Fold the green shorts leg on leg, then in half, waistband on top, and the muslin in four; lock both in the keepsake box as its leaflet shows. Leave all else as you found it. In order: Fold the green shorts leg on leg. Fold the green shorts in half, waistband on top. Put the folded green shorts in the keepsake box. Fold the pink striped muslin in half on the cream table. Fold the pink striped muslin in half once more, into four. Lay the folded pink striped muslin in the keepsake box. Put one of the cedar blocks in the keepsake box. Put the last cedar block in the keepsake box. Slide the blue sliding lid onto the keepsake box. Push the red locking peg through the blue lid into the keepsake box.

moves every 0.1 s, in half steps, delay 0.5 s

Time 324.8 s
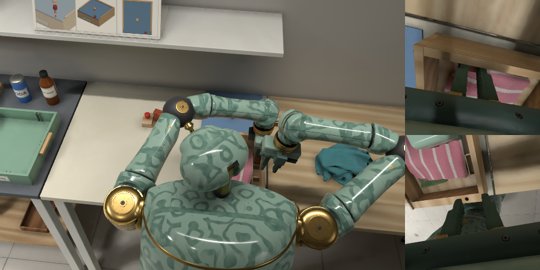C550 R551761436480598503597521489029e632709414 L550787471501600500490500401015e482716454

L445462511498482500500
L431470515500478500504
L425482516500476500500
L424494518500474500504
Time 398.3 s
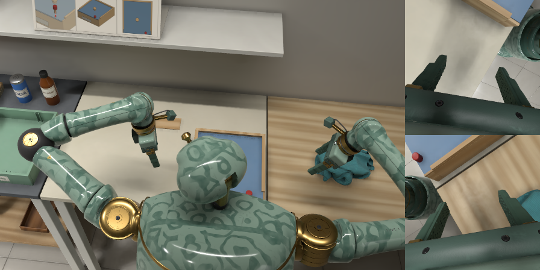C550 R587758441454587518544505590080e647732371 L463761449517598498514495401080e387715422

hold
hold
hold
hold
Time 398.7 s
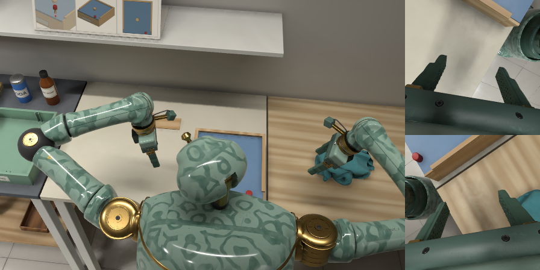C550 R587758441454587518544505590080e647732371 L463761449517598498514495401080e387715422

done
